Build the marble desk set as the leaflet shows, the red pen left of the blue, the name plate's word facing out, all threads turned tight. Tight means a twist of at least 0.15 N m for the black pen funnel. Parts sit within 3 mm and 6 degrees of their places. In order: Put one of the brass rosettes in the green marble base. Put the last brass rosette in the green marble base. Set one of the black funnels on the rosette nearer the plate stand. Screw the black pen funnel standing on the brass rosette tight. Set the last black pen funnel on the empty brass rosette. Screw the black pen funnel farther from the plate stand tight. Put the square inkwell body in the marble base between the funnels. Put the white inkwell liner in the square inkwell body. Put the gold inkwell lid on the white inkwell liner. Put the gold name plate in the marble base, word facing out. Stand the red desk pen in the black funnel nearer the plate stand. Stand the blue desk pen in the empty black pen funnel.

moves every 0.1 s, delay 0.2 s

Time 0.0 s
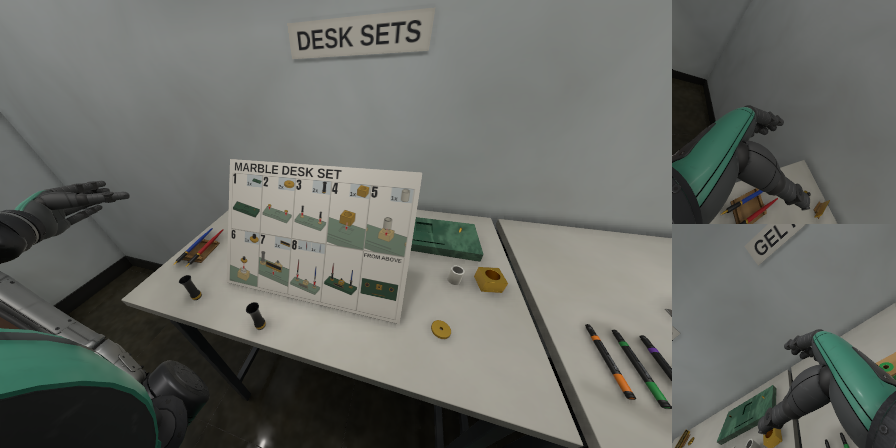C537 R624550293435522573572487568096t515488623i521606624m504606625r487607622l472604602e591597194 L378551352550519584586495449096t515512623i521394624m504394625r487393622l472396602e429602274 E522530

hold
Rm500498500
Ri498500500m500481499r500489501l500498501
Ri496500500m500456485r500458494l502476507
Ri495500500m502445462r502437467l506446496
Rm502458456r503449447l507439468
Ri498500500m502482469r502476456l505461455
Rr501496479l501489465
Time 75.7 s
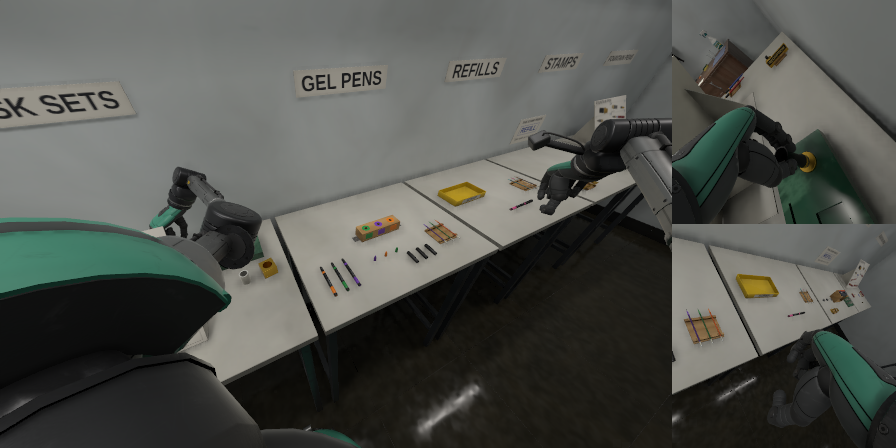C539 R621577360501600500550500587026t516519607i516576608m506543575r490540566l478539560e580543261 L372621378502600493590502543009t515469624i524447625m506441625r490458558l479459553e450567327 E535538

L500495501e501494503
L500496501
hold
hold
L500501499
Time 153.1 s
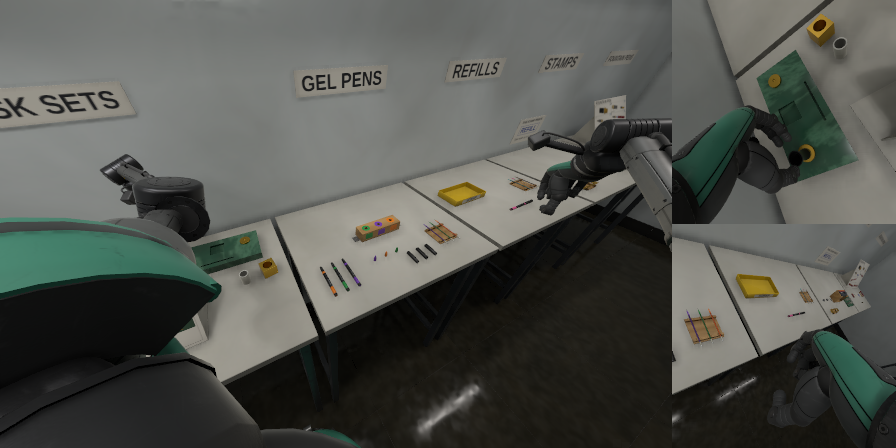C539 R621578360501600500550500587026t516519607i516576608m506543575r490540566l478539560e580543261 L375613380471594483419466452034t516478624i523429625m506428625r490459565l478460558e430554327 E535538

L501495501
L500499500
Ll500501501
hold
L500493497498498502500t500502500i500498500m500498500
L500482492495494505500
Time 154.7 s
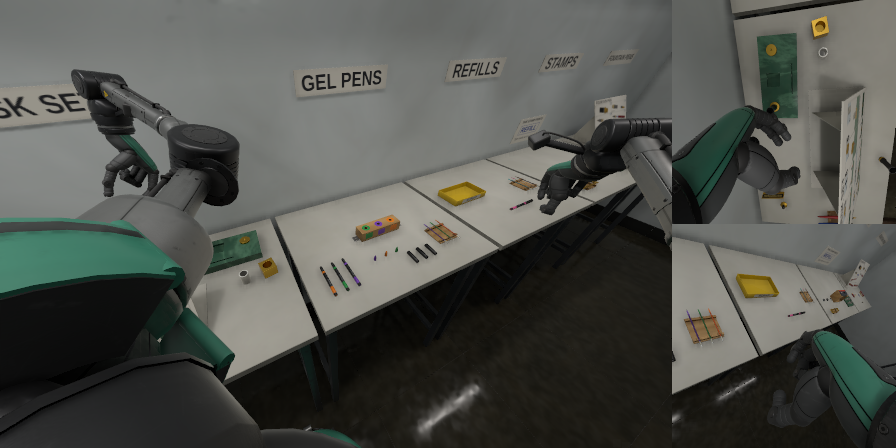C539 R621577360501600500550500587026t516519607i516576608m506543575r490540566l478539560e580543261 L377565359464564432470423444038t515480624i523427625m506426625r490460566l479461560e448537333 E535538

L506487464491475510500e514486500
L508495462492474509500e513497500
L509503460494473508500e514499500
L510511459495473508500e514505500
L512517458497473507500
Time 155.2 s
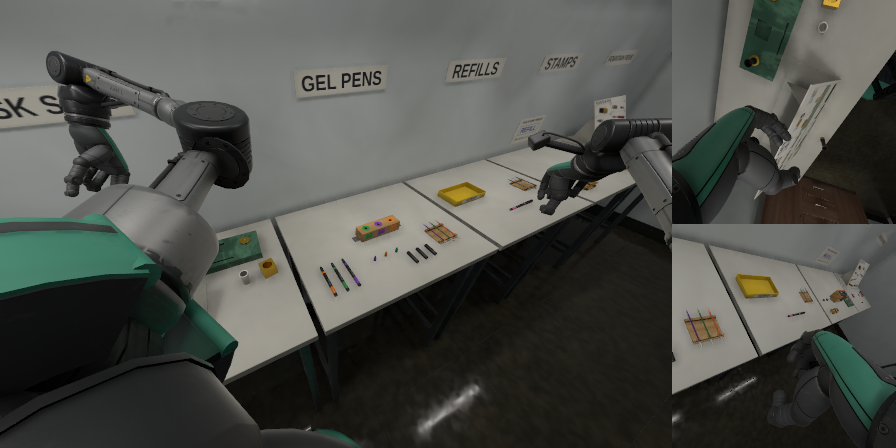C539 R621577360501600500550500587026t516519607i516576608m506543575r490540566l478539560e580543261 L381557338492546411509412454038t515480624i523427625m506426625r490460566l479461560e455529333 E535538

L512521458498473507500
L512524457499473506500
L512525456499473506500
L512524455499473506500
L512524456499473507500
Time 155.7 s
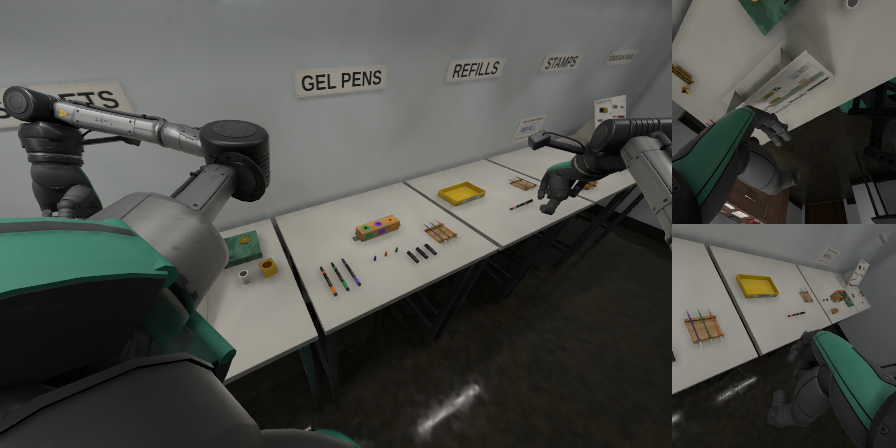C539 R621577360501600500550500587026t516519607i516576608m506543575r490540566l478539560e580543261 L389567315532544416540413470038t515480624i523427625m506426625r490460566l479461560e461535333 E535538

L511524457499473507500
L509523458500473508500
L506522460500474509500
L503522463500474510500
L499522466500475512500
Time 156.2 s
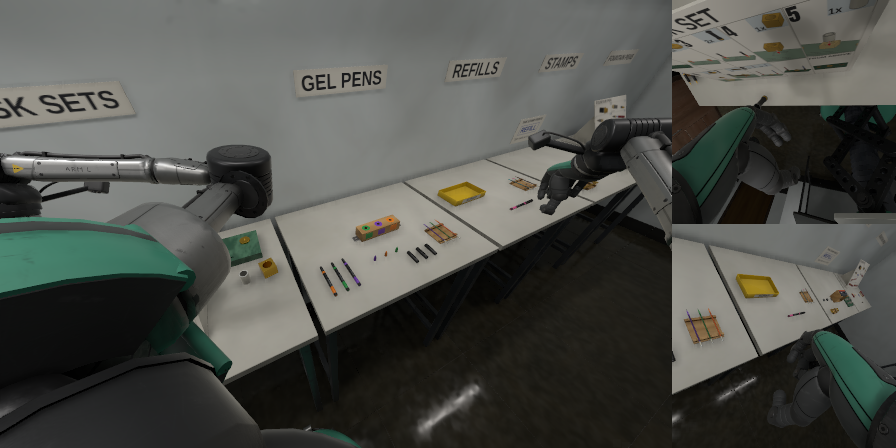C539 R621577360501600500550500587026t516519607i516576608m506543575r490540566l478539560e580543261 L397580292564550441560420498038t515480624i523427625m506426625r490460566l479461560e460544333 E535538

L496521469500476513500
L492520473500477514500
L489520476499477516500
L486519479498478517500
L483518482498479518500
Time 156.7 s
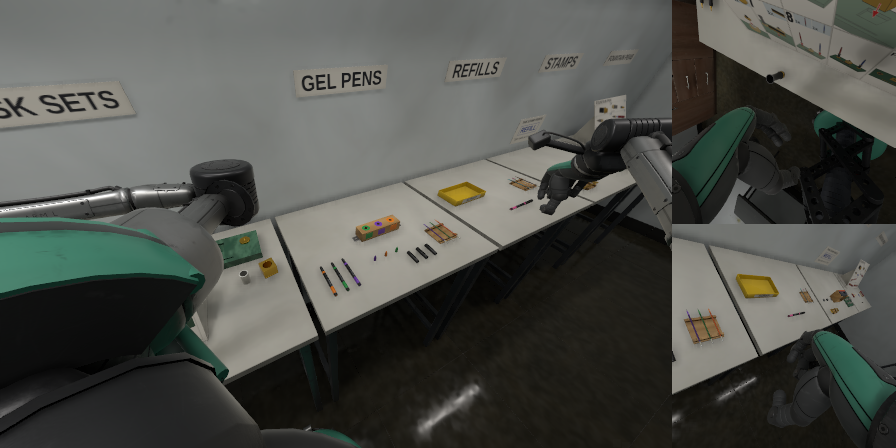C539 R621577360501600500550500587026t516519607i516576608m506543575r490540566l478539560e580543261 L395592276570566473571436529038t515480624i523427625m506426625r490460566l479461560e452549332 E535538

L479518486498479519500
L476518489497480520500
L474517492497481520500
L474517494497481520500
L474517494497481521500
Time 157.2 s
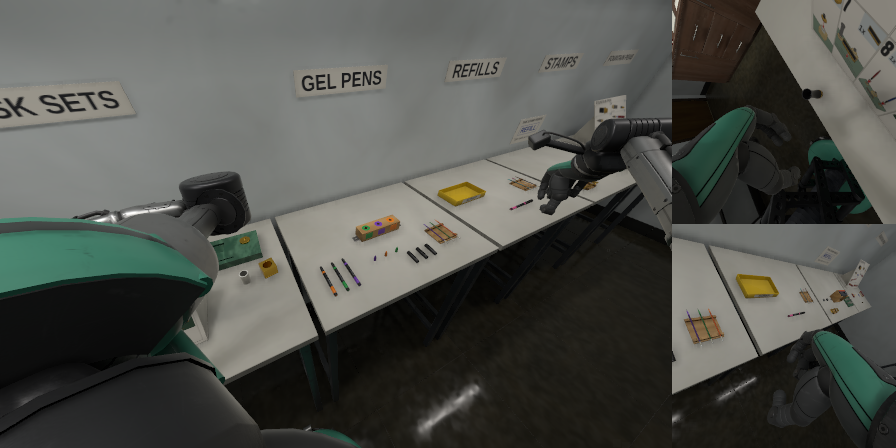C539 R621577360501600500550500587026t516519607i516576608m506543575r490540566l478539560e580543261 L383603269550587495570463561038t515480624i523427625m506426625r490460566l479461560e447554331 E535538

L473517494496482521500
L474517495497482520500
L476517495497483519500
L480514496497486516500
L486510498498490511500
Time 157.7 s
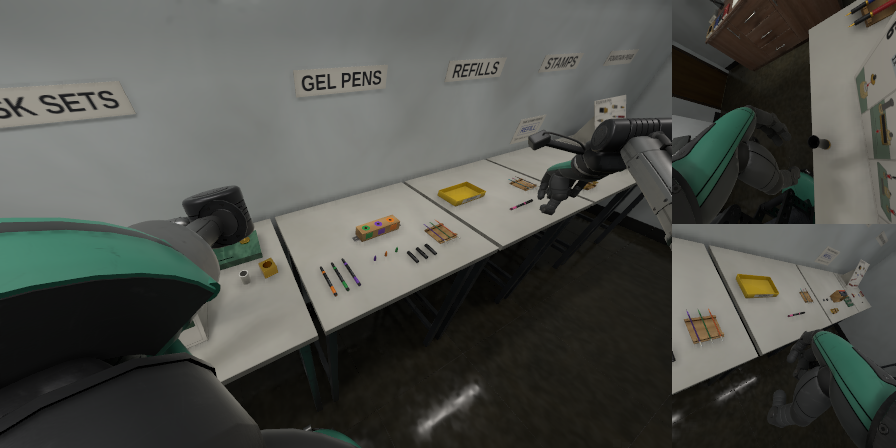C539 R621577360501600500550500587026t516519607i516576608m506543575r490540566l478539560e580543261 L367613266515599501553491584038t515480624i523427625m506426625r490460566l479461560e447560329 E535538

L492505498499494507500
L497502499500497503500
hold
hold
L502509503
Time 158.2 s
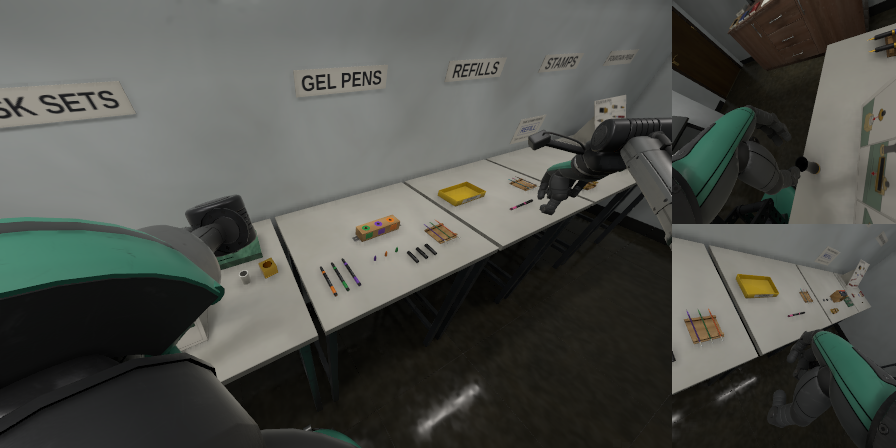C539 R621577360501600500550500587026t516519607i516576608m506543575r490540566l478539560e580543261 L361617265500600500542500591038t515480624i523427625m506426625r490460566l479461560e447564328 E535538

L503519506500499499500
L502523505
L501522502
L501519501
L501516500
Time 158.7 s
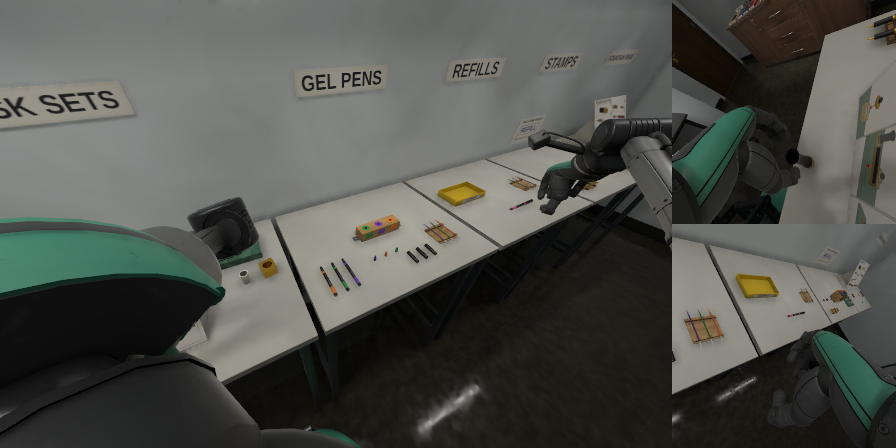C539 R621577360501600500550500587026t516519607i516576608m506543575r490540566l478539560e580543261 L362625267500600500541500591038t515480624i523427625m506426625r490460566l479461560e448565327 E535538

L500509500
L500503500
hold
Lt500498500i500502500m500502500
Lt500496500i500504500m500504500
Lt500496500i500504500
Lt500496500i500504500m500504500
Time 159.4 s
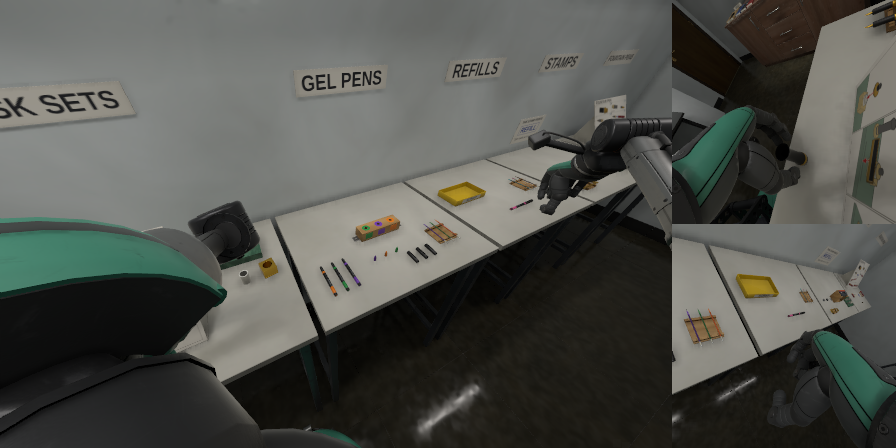C539 R621577360501600500550500587026t516519607i516576608m506543575r490540566l478539560e580543261 L363631267500600500541500591038t515479624i523427625m506427625r490460566l479461560e448567327 E535538

Lt499497500i500504500m500504500
Lt499497500i500504500m500504500
Lt500497500i500504500m500504500
Lt500496500i500504500m500504500
Lt500496500i500504500m500504500
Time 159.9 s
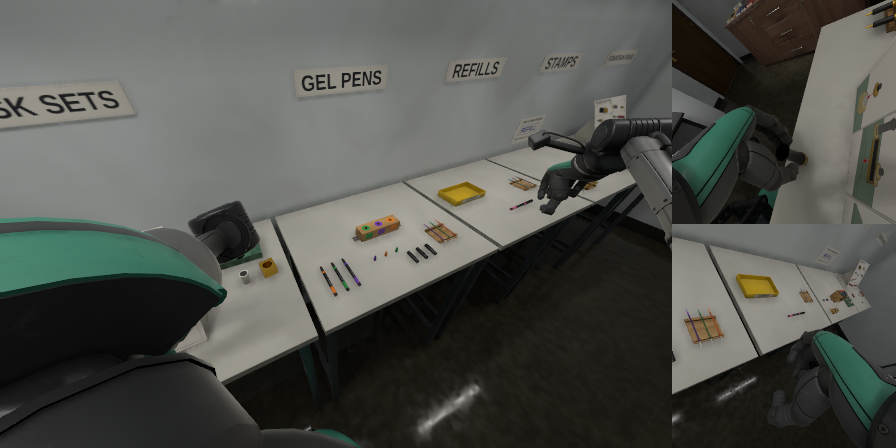C539 R621577360501600500550500587026t516519607i516576608m506543575r490540566l478539560e580543261 L363631267500600500541500591025t515474624i523434625m506433625r490460566l479461560e448567327 E535538

Lt500496500i500504500m500504500
Lt500496500i500504500m500504500
Lt500496500i500504500m500504500
Lt500501500i500505500m500499500
Li500505500m500499500
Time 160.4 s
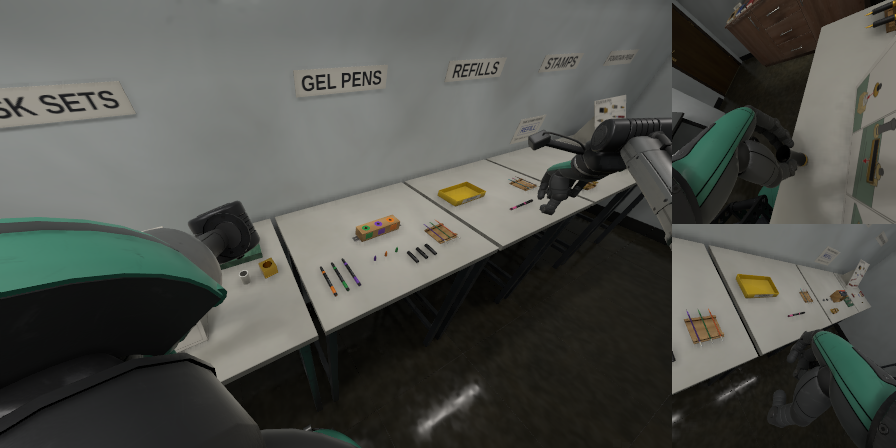C539 R621577360501600500550500587026t516519607i516576608m506543575r490540566l478539560e580543261 L363631267500600500541500591015t515469624i524440625m506438625r490460566l479461560e448567327 E535538

Lt500496499i500501499m500502499
Lt501490498i499500499m500505499r500500498l500500498
Lt501492498m500503499r500500497
Lt500495499l501500497
Li500502499m500503499r500500497
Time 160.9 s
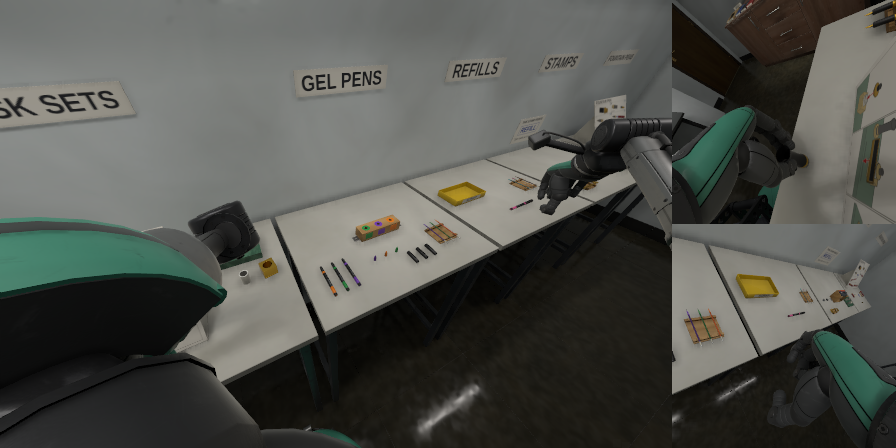C539 R621577360501600500550500587026t516519607i516576608m506543575r490540566l478539560e580543261 L363631267500600500541500591012t515468624i524442625m506439625r490460565l479461559e448567327 E535538

Li500503499r500499498l500499498
Lr500499498l500499498
L500498500t500495499r500499498
L500488500l500499498
L499476500
